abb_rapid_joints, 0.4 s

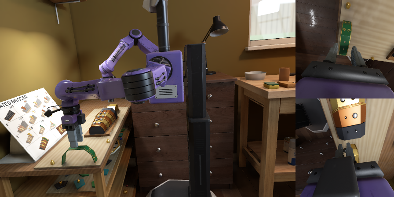R joints 138 25 40 118 -39 -64 -16, 422 -119 141, 0 -1 -100, 100 8 0, 13. L joints 113 90 61 118 55 102 1, 407 402 100, 0 1 -100, 7 -100 -1, 43. Torso joints 690. Base. Camera -12 1118 444, 15 -96 -24, -99 -13 -8
T_ROB_R: MoveAbsJ [138.1,25.2,40.1,117.6,-38.6,-64.2,-15.6], vmax, fine, tool0;
T_ROB_R: g_MoveTo 12.9;
T_ROB_L: MoveAbsJ [112.7,89.6,61.0,118.4,55.2,102.0,1.4], vmax, fine, tool0;
T_ROB_L: g_MoveTo 43.0;
Set_torso [690.4];
Set_base [0.0,0.0,0.0];

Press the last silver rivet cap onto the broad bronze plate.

T_ROB_R: MoveAbsJ [131.9,11.9,47.0,107.3,-34.4,-63.6,-11.2], vmax, fine, tool0;
T_ROB_R: g_MoveTo 3.2;
T_ROB_L: MoveAbsJ [112.7,89.6,61.1,118.5,55.2,102.1,1.4], vmax, fine, tool0;
